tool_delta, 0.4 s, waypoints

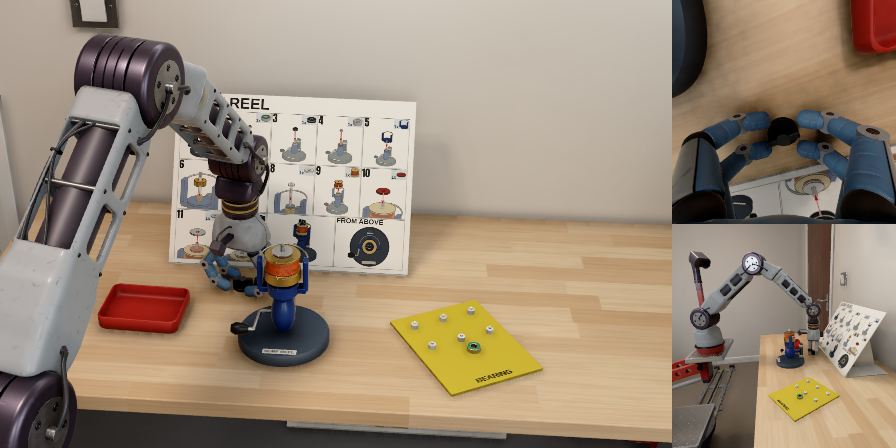R -146 954 1439, -1 100 1, -93 -1 38, 26, tips 18 -21 130, 18 21 130, -18 21 130, -18 -21 131. Camera 952, 1 50 87, 100 -1 0

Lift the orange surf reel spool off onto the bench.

R500500445500500504499t500499500i500501500m500501500r500499500
